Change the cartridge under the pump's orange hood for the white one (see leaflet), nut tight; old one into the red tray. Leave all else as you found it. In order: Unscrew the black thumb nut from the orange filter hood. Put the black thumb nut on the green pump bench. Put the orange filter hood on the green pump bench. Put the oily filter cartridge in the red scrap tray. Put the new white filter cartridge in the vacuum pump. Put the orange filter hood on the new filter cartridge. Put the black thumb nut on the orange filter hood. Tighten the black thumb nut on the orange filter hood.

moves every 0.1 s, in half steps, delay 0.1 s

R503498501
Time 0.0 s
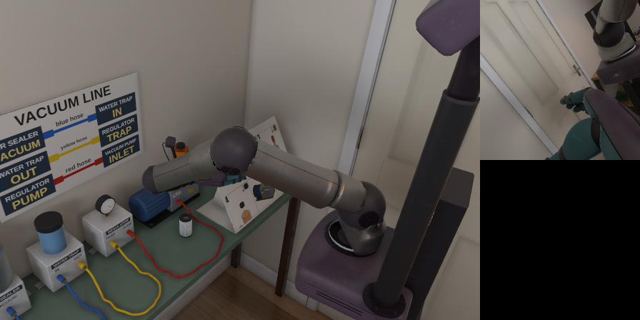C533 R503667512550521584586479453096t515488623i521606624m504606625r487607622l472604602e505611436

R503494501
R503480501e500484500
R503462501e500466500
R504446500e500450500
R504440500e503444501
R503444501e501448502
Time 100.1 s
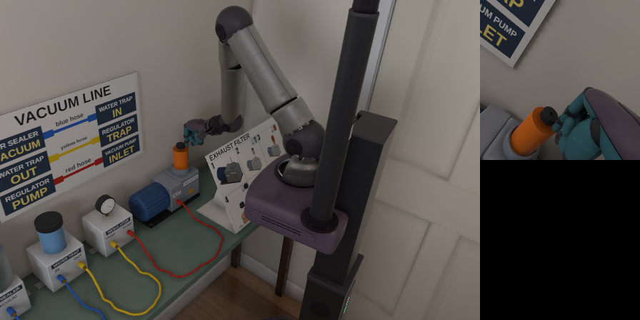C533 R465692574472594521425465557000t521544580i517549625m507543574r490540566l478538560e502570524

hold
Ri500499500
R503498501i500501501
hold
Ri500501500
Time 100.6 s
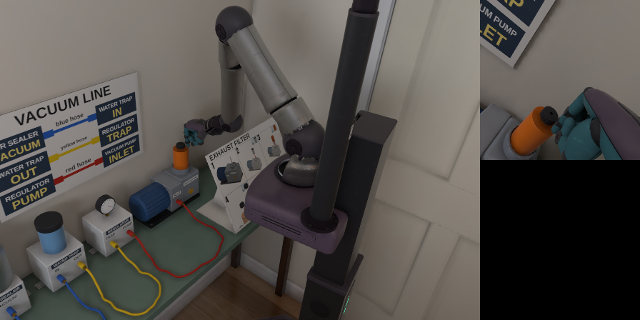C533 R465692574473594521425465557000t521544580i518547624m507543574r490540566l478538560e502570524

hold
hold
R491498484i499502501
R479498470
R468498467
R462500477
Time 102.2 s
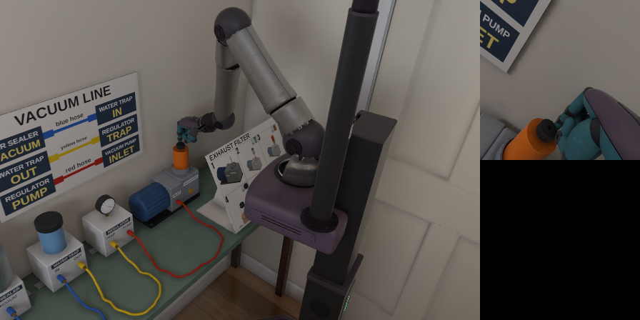C533 R461692578473594521425465557000t521544580i516553626m507543574r490540566l478538560e502571525

R519500460
R492498456i500497499
R469496460i500498499
R460490465i500499500
R472474481
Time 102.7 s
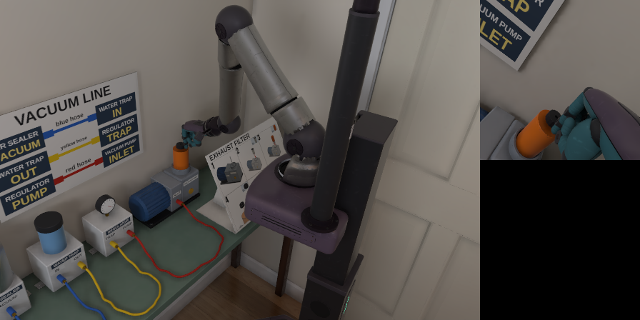C533 R461692570473594521425465557000t521544580i518545623m507543574r490540566l478538560e500569520

R495460496
R518458508i500502501
R531468515
R526482513
hold
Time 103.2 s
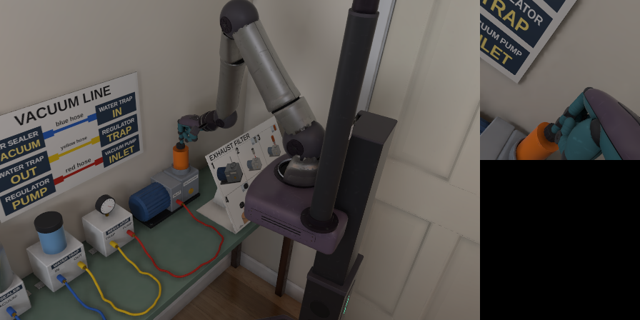C533 R462685570472594521425465557000t521544580i517548625m507543574r490540566l478538560e506563518

hold
hold
hold
Rt500500508i499509502m499500504
Rt498492530i500528505m499504522
Rt496467543i502543503m498525543l501500500
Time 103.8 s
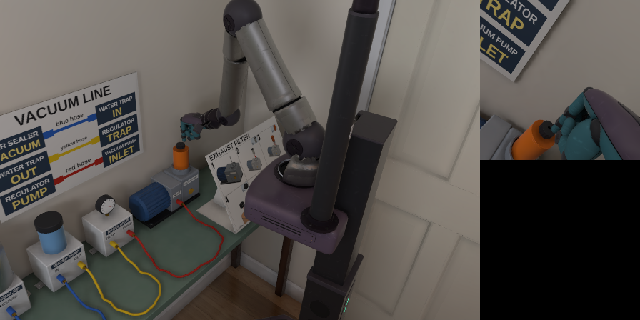C533 R462684570473594521425465557000t521544584i517551625m506543577r490540566l478538560e507563518

Rt495449535i504545500m499549545
Rt497453516i506531497m499558529l501501500
Rt498470500i505521495m502538508
Rm502521500
hold
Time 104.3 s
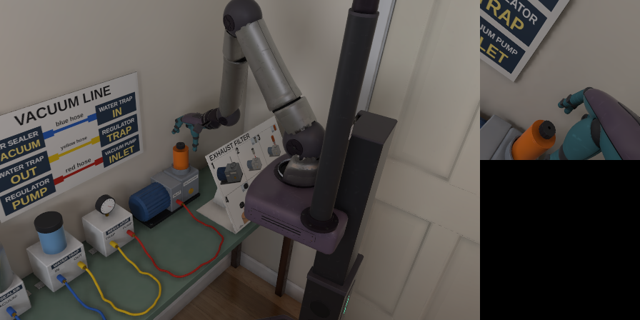C533 R462684570473594521425465557095t515491624i523601626m505601625r490540566l478539560e507563518

hold
Rm500501500
hold
R500500500496502497500t500502501i500502499m500497500
R498500501490506490500
R497500504483508482500t500507502m500499500
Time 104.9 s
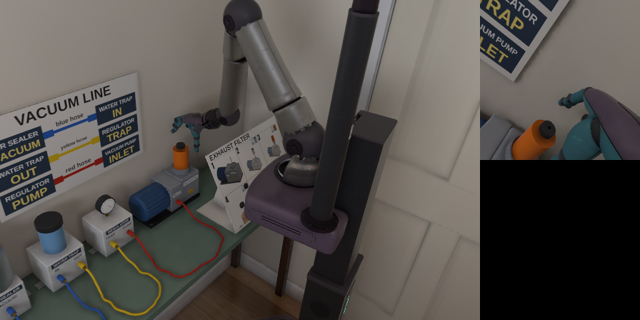C533 R462684570474594520425467558096t515489623i523600626m506605625r490540566l478539560e507562517

R497500504481508478500t500515503i500499500m500496501r500500499l501500498
R497500504480508477500t500505501i501500499m500495500r500500501l501500500
R497500504480508477500i501501499r500500501
R497502504481506478500t500497499i501504498m500496500r500500501
R497502504485502481500i500504498m500496500
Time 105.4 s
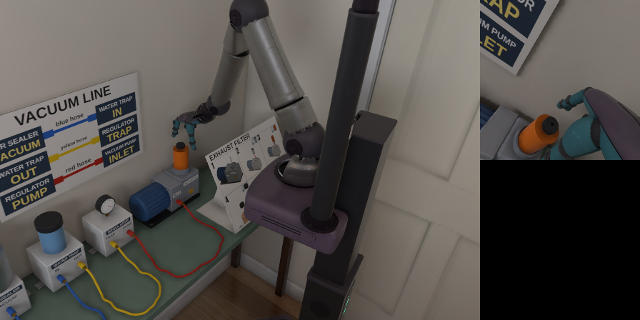C533 R462685571492599506426490566086t515497625i524595627m506599625r490540566l479539560e512559517

R497502504490490485500i500498498m500495500
R499502503495474491500t500501499i500501499m500496500
R500502504498462496500t500503500i500508498m500495500
R501502502498458501500t500503500
R497502504499458503500t500504500m500496500
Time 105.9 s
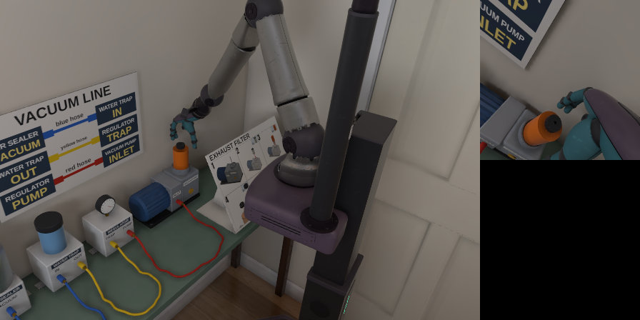C533 R461686571501600500416501554083t515498625i524600626m506593625r490540566l479539560e528561533

R496502502499456503500m500497500
R496500505499456503500t500503500m500496500
R497496506499456503500t500503500
R496496505499456503500t500503500m500496500
R495498503499456503500t500503500
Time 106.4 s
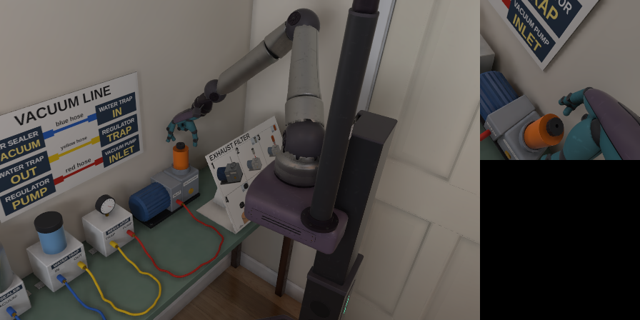C533 R460687572500600500402500522077t515503625i523603625m506588625r490540566l479539560e559584558

R494500501499456503500t500503500m500496500
R496502500501454502500t500503500
R496504500500454500500t500501500m500499500
R496504500500454500500t501512500i500494502m500494499r500500498l500500498
R496506500500456500500t500507500i500492500m500495500r500500499l500500499
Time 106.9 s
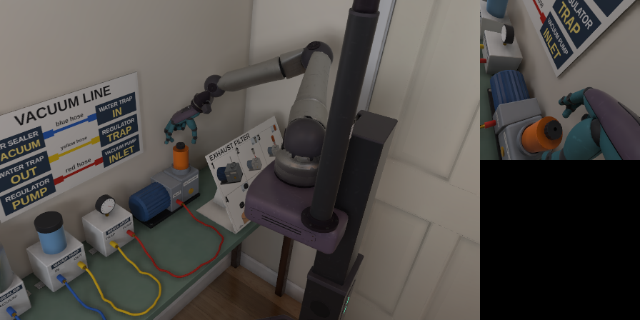C533 R459687573500600500401500486072t515506625i523603625m506584625r490540566l479539560e568608567

R496506500500456500500t500507500i500491500r500501500
R496506500500460500500i500494498m500497500r500500501l500500501
R496508500498470501500t500502500i501492499e485548510
R497512499500482500500i500490500m500495500e488534507
R499516498500492500500t500503499i500488500
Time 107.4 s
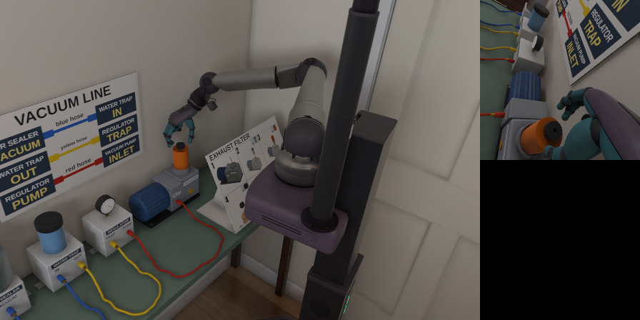C533 R458689574499600499409499458053t515515625i524589625m506577625r490540566l479539560e566620570

R501518497t500510499i500488500m500489500
R502514499t500510500i500488500m500489500
R502508499t500510500i500488500m500495500
Rt500508500i500488500m501500500
Rt500503498i500499499m500496498r500500499l500500499
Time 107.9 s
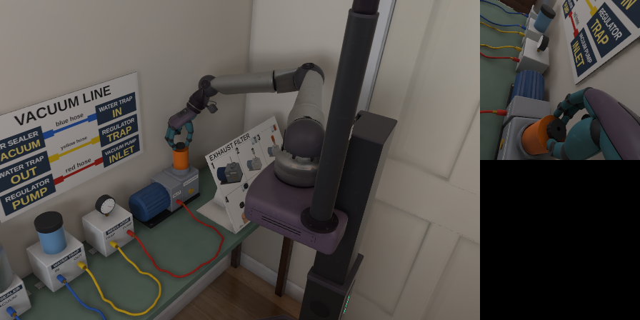C533 R458692574500600499410499456028t515526624i524570626m506567626r490540566l479539560e565622571

Rt501513496i499497498m500490496r500500497l500500497
R501500497t502520493i499493497m499486495l501500497
R501500497i499492498r500500497
Rt502522493i499490498m499485495r500500497l501501498
Rt502523493m500484495l501501498
